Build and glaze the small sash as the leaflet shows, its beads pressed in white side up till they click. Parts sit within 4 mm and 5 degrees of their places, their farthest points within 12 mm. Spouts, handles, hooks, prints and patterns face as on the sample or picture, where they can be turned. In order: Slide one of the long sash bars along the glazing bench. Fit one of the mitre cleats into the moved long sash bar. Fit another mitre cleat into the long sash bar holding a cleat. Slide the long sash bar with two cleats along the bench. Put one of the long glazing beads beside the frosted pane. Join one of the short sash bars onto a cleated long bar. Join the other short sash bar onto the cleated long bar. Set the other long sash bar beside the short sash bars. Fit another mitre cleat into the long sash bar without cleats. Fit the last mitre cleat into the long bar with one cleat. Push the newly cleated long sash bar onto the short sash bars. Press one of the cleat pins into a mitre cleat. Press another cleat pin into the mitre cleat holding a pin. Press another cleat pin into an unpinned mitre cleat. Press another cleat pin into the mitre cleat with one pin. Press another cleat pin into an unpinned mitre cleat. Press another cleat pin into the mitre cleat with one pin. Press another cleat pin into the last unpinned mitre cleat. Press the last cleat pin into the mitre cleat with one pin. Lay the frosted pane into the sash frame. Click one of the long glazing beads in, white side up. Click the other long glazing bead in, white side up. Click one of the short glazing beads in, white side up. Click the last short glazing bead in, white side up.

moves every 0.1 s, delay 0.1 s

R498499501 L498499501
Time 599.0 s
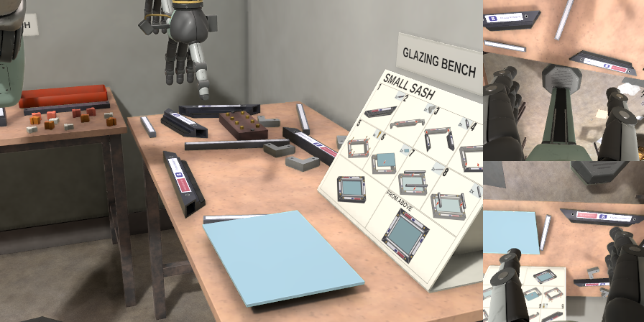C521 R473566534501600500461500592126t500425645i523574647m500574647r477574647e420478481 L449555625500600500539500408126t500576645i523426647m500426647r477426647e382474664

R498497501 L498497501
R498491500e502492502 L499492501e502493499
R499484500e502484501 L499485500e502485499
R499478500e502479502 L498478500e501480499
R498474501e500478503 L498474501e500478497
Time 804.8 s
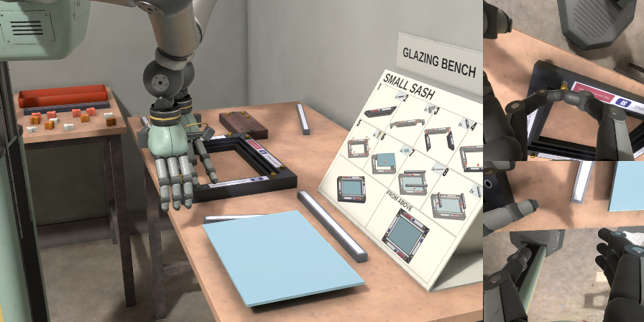C521 R462619520500600500531500405099t500441645i523558647m500558647r477558647e470512457 L462625558499600500442500582000t500508630i523397629m500494632r477398629e478523622

L498507502i500505504r500506505
L498511502499500500500i500505504r500506505
L499519503t500493496m500513493r500503503
L499524504t500488493i500506505m500520487r500501501
L499524504t500487493i500506505m500522486r500501501
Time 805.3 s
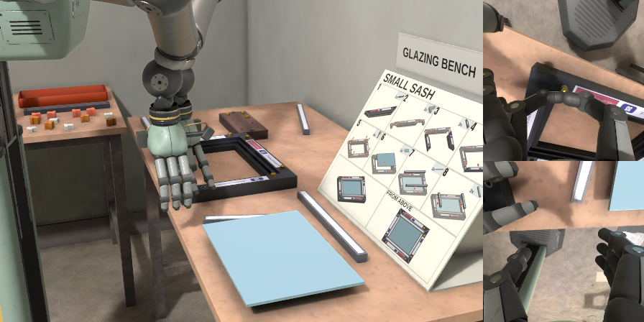C521 R461619520500600500531500405099t500441645i523558647m500558647r477558647e470512457 L462629558499600499442501582000t500507626i523403634m500495627r477406637e477525623

L499520505i500507505r500503502
L501518506i500504503r500504503
L503519508i500503502m500523488
L501518509i500503502m500523489r500503502
L497518510i500502501r500502501
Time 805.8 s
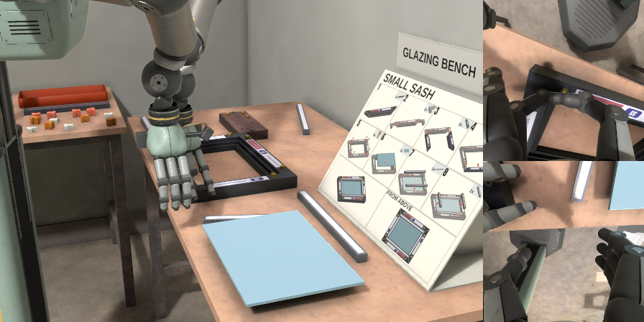C521 R461619520501600500531500405099t500441645i523558647m500558647r477558647e470512457 L462631558499600499442501582000t500507624i523411640m500495625r477410639e477527623

L495518508i500502501
L493518505t500488496i500502501r500502501
L494518502i500503502r500504502
L496518499i500504502
L500518500i500503501r500504502
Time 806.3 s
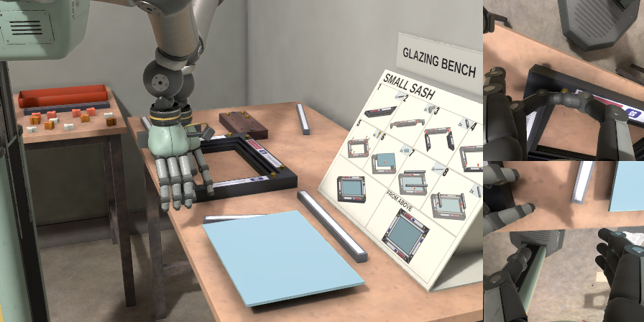C521 R462619520500600500531500405099t500441645i523558647m500558647r477558647e470512457 L462631558499600499442500582000t500507624i523414642m500495625r477414641e477527623

L502518501r500504502
L500518503i500503501r500504502
L499515505m500521490
L499503504t500494500i500496498m500513496r500495497e500499501
L499492502t500505503i500485491m500497502r500486492e502491501
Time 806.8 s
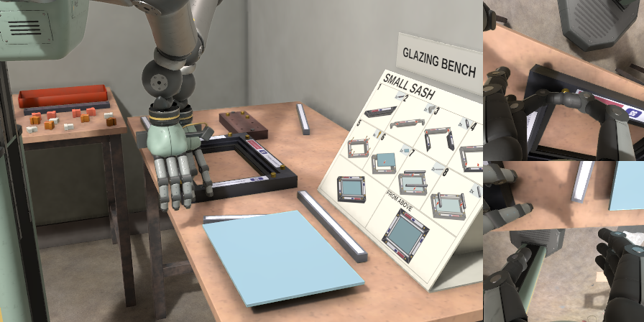C521 R462619520500600500531500405099t500441645i523558647m500558647r477558647e470512457 L462631558499600499442500582000t500507624i523419643m500495626r477419644e477527623

L499488502t500512505i500481487m500487504r500482488
L498486501t500511503i500487491m500486502r500484488
L497488501t500508502i500491493m500490502
L498492500r500496496
Lr500497498
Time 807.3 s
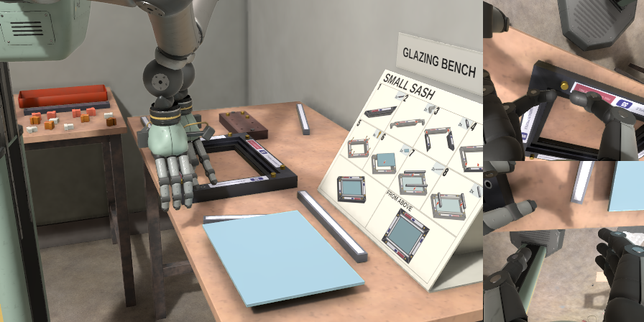C521 R462619520500600500531500405099t500441645i523558647m500558647r477558647e470512457 L462625558499600499442500582017t500518629i523399630m500483630r477399631e478523623

L500499501r500498498
Lt500501500
hold
L499499501
L499494501
L499490500
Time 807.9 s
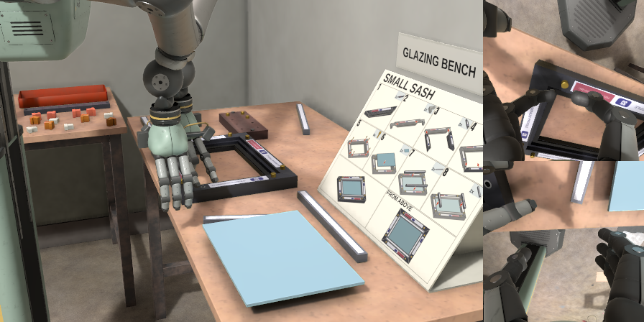C521 R462619520500600500531500405099t500441645i523558647m500558647r477558647e470512457 L462625558499600499442500582019t500520629i523398629m500483630r477397629e478522623

L499491500e501490498
R499500499 L500493503500499500500e501488498
R501500494 L502496512500498500500e502485507
R503499488 L505498523500497500500
R505499484 L510499536500495500500
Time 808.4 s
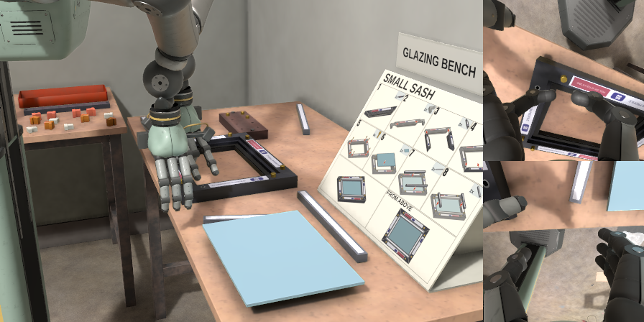C521 R462619518500600500531500405099t500441645i523558647m500558647r477558647e469512455 L463621560499600499441500581019t500520629i523398629m500483630r477397629e478517624

R505499483500501500500 L513499546500494500500
R504499487e483504482 L514499552500494500500e494494551
R502499492e488508490 L513499551500494500500e489498552
R500500496 L514499551500493500500e487498551
L514499551500493500500
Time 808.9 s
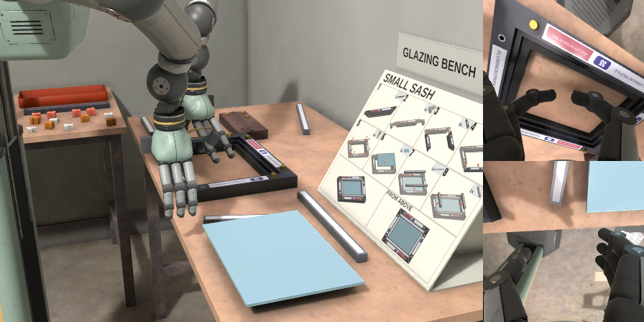C521 R465619511500600500530500405099t500441645i523558647m500558647r477558647e460513446 L470620584499600499433500574019t500520629i523398629m500482630r477397629e476514649

L515498552500493500500
L514499552500493500500
L514499551500493500500
L514498551501493500500e477491535
L514499551501493500500
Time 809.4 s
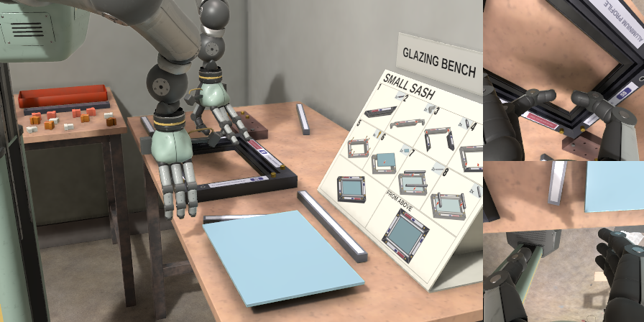C521 R465619510500600500530500405099t500441645i523558647m500558647r477558647e460514446 L479620612499600499424500565019t500520629i523398629m500482630r477397629e465512675

L514499551500493499500
L514499551500493499500
L515498550500493500500
L515498551501493500500e480494519
L514499550501494500500e483494515
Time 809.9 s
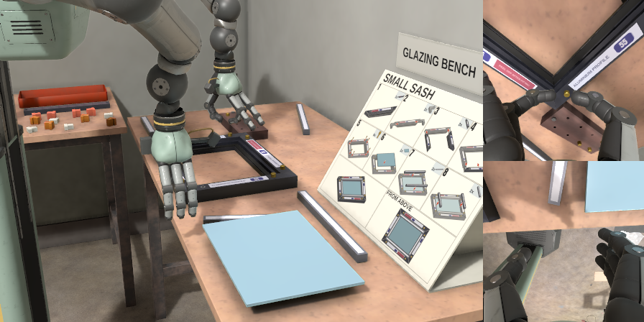C521 R465619510500600500530500405099t500441645i523558647m500558647r477558647e460514446 L487620640500600499416500554019t500520629i523398629m500482630r477397629e451509692

L515499550500493500500
L514498550500493500500
L514498551501493499500
L514499550501493499500
L514499550500493500500e496500502
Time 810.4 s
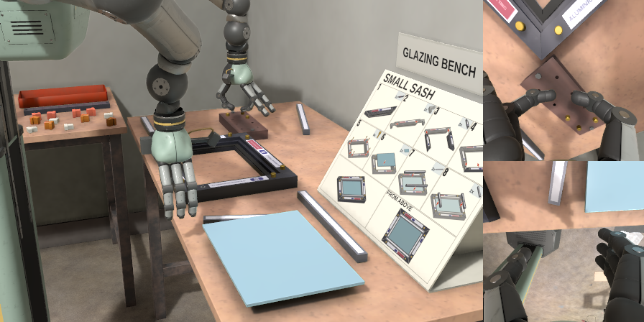C521 R465619510500600500530500405099t500441645i523558647m500558647r477558647e460514446 L496619668500600500410500543019t500520629i523398629m500482630r477397629e441508700

L514500547500494500500e500500501
L512506538501495499500e504503498
L508512528501496499500
L504514515
L501512505500499500500
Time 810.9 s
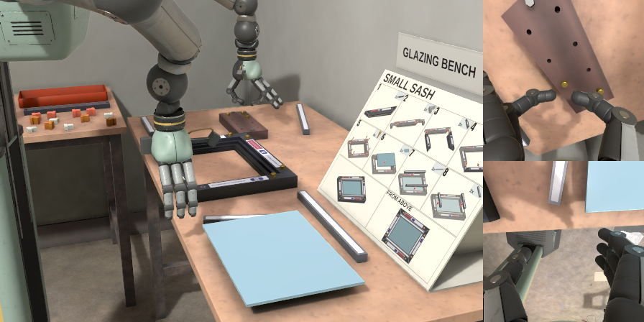C521 R465619511500600500530500405099t500441645i523558647m500558647r477558647e460514446 L503622691500600500405500533019t500520629i523398629m500482630r477397629e440509700

L500506501
L499501499
hold
hold
hold
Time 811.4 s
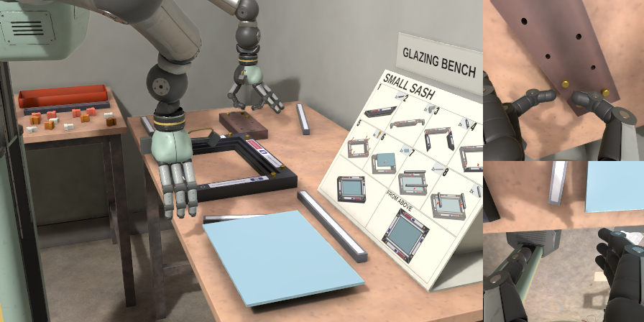C521 R465619510500600500530500405099t500441645i523558647m500558647r477558647e460514446 L503626692500600500405500532019t500520629i523398629m500482630r477397629e441511699

hold
L499499499
hold
L499498499
hold
L499499499
hold
L499503499
L498508499
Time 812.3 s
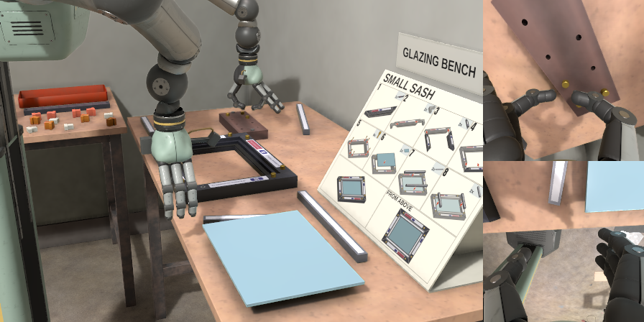C521 R465619511500600500530500405099t500441645i523558647m500558647r477558647e460514446 L503626692500600500405500532019t500520629i523398629m500482630r477397629e441511699

L497512499
L498513499t500499500
L499509500t500496500m500504500
L499504500t500495500m500505500
Lt500495500
